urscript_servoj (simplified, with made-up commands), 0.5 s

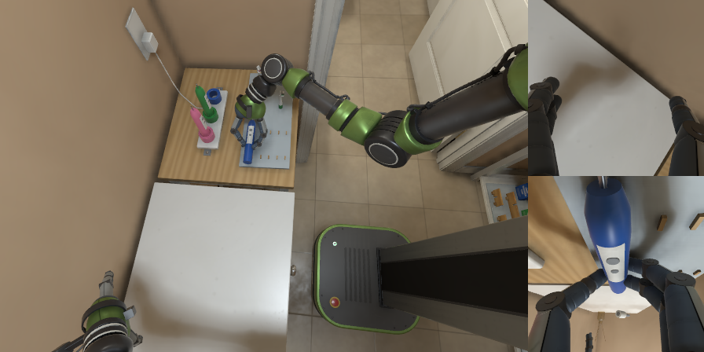R joints 35 11 85 53 -76 152, 537 -346 33, 6 59 -81, -100 -2 -8, 18, tips 0 -18 144, 12 19 146, -12 16 146. L joints -2 28 85 36 -68 117, 742 134 168, 39 -3 -92, 48 -85 24, 126, tips 0 75 145, 12 -74 147, -12 -74 147. Torso joints 693. Base. Camera 406 29 761, 9 -34 -93, -99 -10 -7
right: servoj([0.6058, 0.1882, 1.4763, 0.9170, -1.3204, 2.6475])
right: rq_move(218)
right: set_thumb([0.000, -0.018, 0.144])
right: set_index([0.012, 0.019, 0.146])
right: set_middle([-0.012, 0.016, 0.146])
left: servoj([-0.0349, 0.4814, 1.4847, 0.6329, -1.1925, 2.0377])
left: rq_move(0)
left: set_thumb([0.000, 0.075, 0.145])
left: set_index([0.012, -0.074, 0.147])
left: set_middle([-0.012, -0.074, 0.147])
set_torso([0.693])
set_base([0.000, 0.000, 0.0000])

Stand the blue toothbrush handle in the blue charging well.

right: servoj([0.6163, 0.2086, 1.6054, 0.9405, -1.4120, 2.5574])
right: rq_move(248)
right: set_thumb([0.000, 0.010, 0.129])
right: set_index([0.012, -0.009, 0.133])
right: set_middle([-0.012, -0.009, 0.134])
left: servoj([-0.0350, 0.4809, 1.4861, 0.6325, -1.1930, 2.0382])
set_base([0.000, 0.000, 0.0001])
